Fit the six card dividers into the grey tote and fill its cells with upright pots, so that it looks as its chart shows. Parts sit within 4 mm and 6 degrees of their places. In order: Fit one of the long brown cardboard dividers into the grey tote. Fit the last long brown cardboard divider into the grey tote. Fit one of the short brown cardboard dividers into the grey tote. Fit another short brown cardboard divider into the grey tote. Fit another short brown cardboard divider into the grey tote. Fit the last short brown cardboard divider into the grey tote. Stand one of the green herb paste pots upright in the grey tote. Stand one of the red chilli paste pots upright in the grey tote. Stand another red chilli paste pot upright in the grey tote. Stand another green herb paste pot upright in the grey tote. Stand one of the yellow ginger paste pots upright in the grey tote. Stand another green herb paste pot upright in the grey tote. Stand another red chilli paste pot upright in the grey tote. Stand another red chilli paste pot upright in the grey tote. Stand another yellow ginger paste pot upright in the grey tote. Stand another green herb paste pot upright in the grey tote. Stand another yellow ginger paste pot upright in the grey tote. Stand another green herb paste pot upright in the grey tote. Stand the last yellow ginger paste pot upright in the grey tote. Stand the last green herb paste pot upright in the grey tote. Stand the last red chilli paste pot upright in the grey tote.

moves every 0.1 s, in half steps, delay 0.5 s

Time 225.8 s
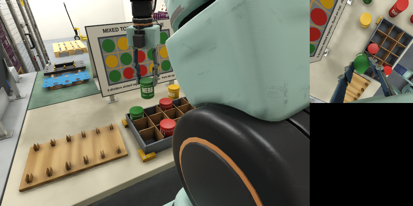C532 R490565395501600502594500466053e495452319

R506506411
R505506426
R503504456
hold
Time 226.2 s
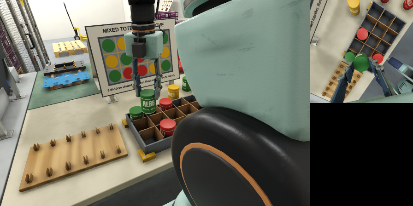C532 R491566373500600501594500466053e500443304

hold
hold
R500524502
R500550502
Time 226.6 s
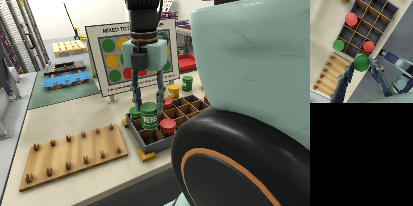C532 R493567355500600501594500466053e506438291

R500558502
R500550500
R500540500500500500500
R500530500
